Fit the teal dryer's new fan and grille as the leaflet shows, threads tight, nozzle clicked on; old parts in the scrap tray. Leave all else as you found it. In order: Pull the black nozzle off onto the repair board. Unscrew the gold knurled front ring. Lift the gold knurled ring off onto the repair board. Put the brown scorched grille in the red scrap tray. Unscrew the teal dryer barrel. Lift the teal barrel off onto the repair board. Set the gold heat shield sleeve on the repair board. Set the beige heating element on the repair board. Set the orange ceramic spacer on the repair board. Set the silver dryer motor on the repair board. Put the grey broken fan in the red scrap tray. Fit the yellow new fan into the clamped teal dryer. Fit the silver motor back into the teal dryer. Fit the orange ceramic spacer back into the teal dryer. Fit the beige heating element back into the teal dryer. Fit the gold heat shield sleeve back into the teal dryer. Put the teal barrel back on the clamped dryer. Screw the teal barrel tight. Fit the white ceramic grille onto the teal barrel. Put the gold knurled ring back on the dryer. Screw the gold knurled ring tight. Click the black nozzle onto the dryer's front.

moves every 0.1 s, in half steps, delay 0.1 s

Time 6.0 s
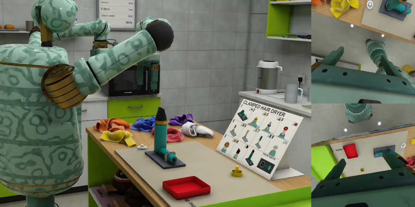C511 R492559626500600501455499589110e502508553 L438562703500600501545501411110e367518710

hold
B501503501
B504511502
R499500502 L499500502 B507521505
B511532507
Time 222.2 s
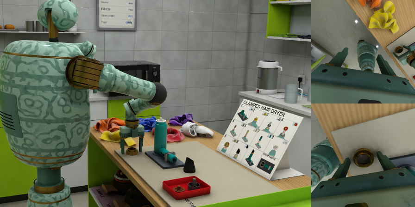C511 R474654708500600500592500539080e502570647 L415590756500600500585500447086e344537770

hold
hold
hold
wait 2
R500484500
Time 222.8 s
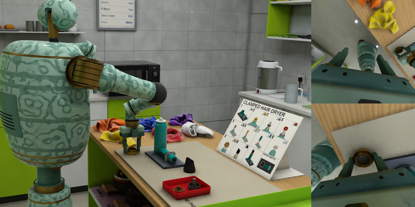C511 R474654708500600500592500539057e502570647 L415590756500600500585500447086e344537770

R500466500500498500500
R503440499500484500500
R503418499498468499500
R507406498498462499500
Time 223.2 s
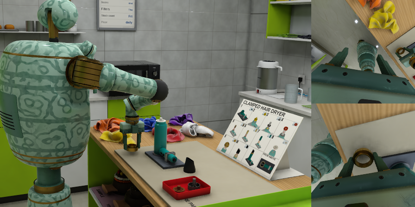C511 R474647708500600501590500543057e503565646 L415590756500600500585500447086e344537770

R510406497500462500500
R516406495499460502500
R523408493497460501500
R530410491497462501500
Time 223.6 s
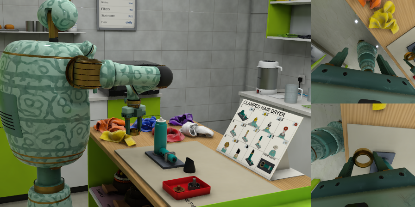C511 R476627708501600501574499568057e507550645 L415590756500600500585500447086e344537770

R537414491500462500500
R546420488500460500500
R556428485498460499500
R567438483500460500500
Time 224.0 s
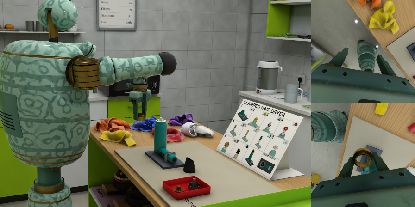C511 R485608706501600501550499586057e510537639 L415590756500600500585500447086e344537770

R576454482499462502500
R581478479498462499500
R575498479498466499500
R551512486500474500500
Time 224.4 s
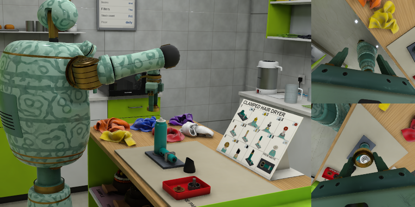C511 R501599702500600500523500597057e512530631 L415590756500600500585500447086e344537770

R525518494500484500500
R509514499501492498500
R503508499501496498500
hold
